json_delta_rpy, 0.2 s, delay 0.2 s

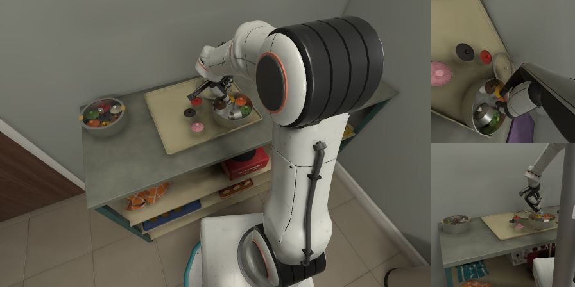R 661 56 109, 3 -48 -88, 94 31 -14, 5, tips 22 47 176, 22 85 178, 9 62 106, -15 57 94, -30 55 85. Camera 13 151 716, 56 -4 -82, -8 -100 0

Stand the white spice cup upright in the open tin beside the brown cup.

{"arm": {"position": {"x": -15.1, "y": 1.6, "z": -2.0}, "rotation": {"roll": -0.8, "pitch": 2.5, "yaw": 0.2}}}
